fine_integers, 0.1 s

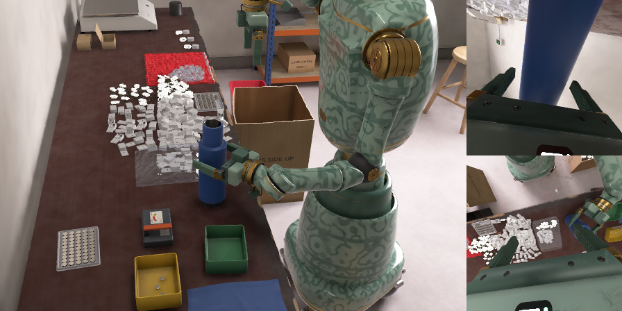R 409 52 385, 0 0 -100, 0 100 0, 110. L 543 201 157, 71 -70 0, 70 71 0, 110. Camera 715 1369 931, -16 -82 -55, -98 18 3
40855,5214,38504,-6,-31402,6,11000,54267,20056,15666,6075,14846,-6140,11000

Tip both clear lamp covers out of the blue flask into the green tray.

40810,5230,38526,-6,-31406,-1,11000,54943,19229,15709,6039,14831,-6065,11000
